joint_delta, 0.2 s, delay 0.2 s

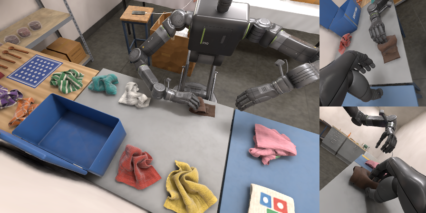R joints 51 44 -55 98 133 -46 -79, 458 -33 805, 2 70 -72, 2 72 70, 18, tips 16 30 125, 21 63 126, 4 63 126, -13 62 122, -28 64 109. L joints 96 58 -72 104 109 -72 -29, 478 189 927, 0 0 -100, -26 97 0, 55, tips 14 -12 125, 21 -82 125, 4 -82 126, -13 -82 122, -28 -85 109. Torso joints 181. Base. Camera 964 -108 1514, -53 -14 -84, -25 97 0

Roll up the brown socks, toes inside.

R489494508494509496485482t500509498i500492498m500495499r500493499l501492500 L500500500500500500500501t500500500i500500500m500500500r500499500l500500500 B500500500
